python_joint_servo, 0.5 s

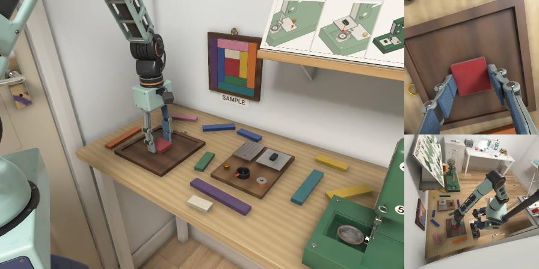R joints -35 39 8 108 -9 33 111, 386 309 792, 0 0 -100, -89 -46 0, 55. Torso joints 311. Base. Camera 202 -432 1248, 35 79 -51, 91 -42 -3
arm.servo_j([-0.611, 0.676, 0.132, 1.891, -0.158, 0.582, 1.936])
arm.gripper.move(0.055)
torso.move(0.311)
base.move(0.000, 0.000, 0.000)

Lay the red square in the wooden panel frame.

arm.servo_j([-0.611, 0.677, 0.132, 1.891, -0.158, 0.580, 1.937])
arm.gripper.move(0.070)
